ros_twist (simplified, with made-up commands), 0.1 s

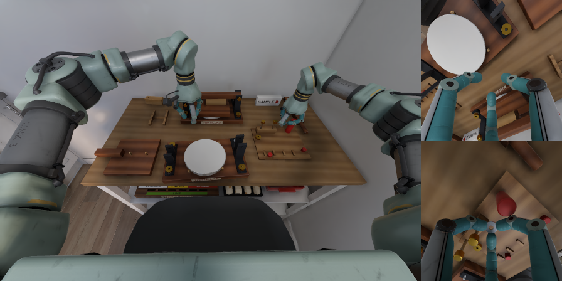R 606 -374 78, 5 0 -100, -99 -15 -5, 18, tips 0 -17 132, 14 8 133, -15 8 132. L 551 71 173, -1 0 -100, 18 98 -1, 40, tips 0 28 146, 25 -14 147, -24 -14 146. Base. Camera 105 -3 555, 64 -1 -77, -1 -100 0

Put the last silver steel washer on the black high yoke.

right_twist: {linear: {x: -0.050, y: 0.165, z: 0.018}, angular: {x: 0.01, y: -0.01, z: 1.23}}
right_gripper: {position: 0.002}
right_thumb: {thumb_x: 0.000, thumb_y: 0.000, thumb_z: 0.000}
right_index: {index_x: 0.000, index_y: 0.000, index_z: 0.000}
right_middle: {middle_x: 0.000, middle_y: 0.000, middle_z: 0.000}
left_twist: {linear: {x: 0.000, y: 0.000, z: 0.000}, angular: {x: 0.00, y: 0.00, z: 0.00}}
left_gripper: {position: 0.041}
left_thumb: {thumb_x: 0.000, thumb_y: 0.000, thumb_z: 0.000}
left_index: {index_x: 0.000, index_y: 0.000, index_z: 0.000}
left_middle: {middle_x: 0.000, middle_y: 0.000, middle_z: 0.000}
cmd_vel: {linear: {x: 0.000, y: 0.000}, angular: {z: 0.00}}
